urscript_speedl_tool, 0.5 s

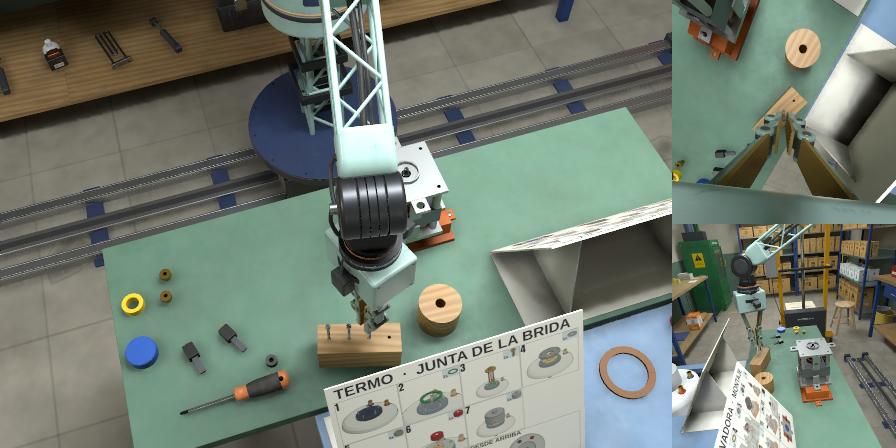R 23 1129 524, 0 100 -1, 59 -1 -80, 7. Base. Camera 1286, -2 85 53, 100 3 0

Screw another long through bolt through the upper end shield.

speedl(in_tool([0.010, -0.011, -0.143, 0.01, 0.00, -0.13]), a=5)
rq_move(255)
set_base([0.000, 0.000, 0.000])
